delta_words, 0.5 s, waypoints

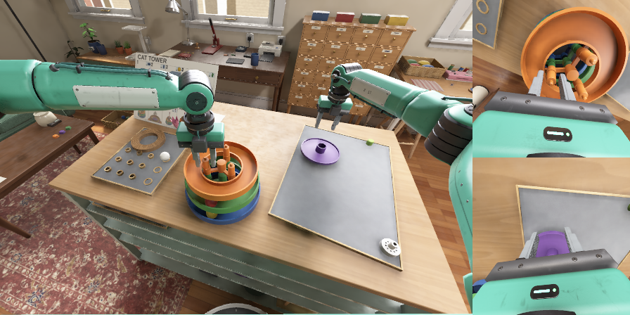R 367 478 652, -1 100 1, 98 1 -19, 54. L -87 399 374, -1 100 -1, 100 1 0, 32. Base. Camera 560, 0 71 70, 100 0 0

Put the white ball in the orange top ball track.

R away 1 L left 5 up 35 away 5 B500500500
